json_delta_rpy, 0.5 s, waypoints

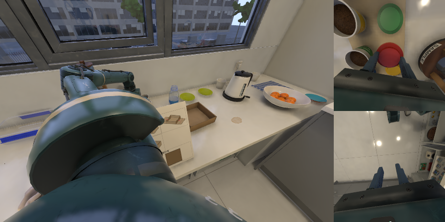R 379 -228 206, 1 0 -100, 0 100 0, 34. L 186 734 86, 2 -1 -100, -91 42 -2, 57. Base. Head 60 40. Camera 71 74 563, 38 66 -64, 87 -50 0

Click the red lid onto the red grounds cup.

{"right": {"position": {"x": 0.1, "y": 0.0, "z": 0.0}, "rotation": {"roll": 0.2, "pitch": 0.0, "yaw": -0.5}}, "left": {"position": {"x": 26.1, "y": -53.6, "z": 44.4}, "rotation": {"roll": 0.1, "pitch": 0.3, "yaw": -15.0}, "grip": 0.46}, "base": {"forward": 0.5, "left": -0.6, "turn_left": 0.0}}
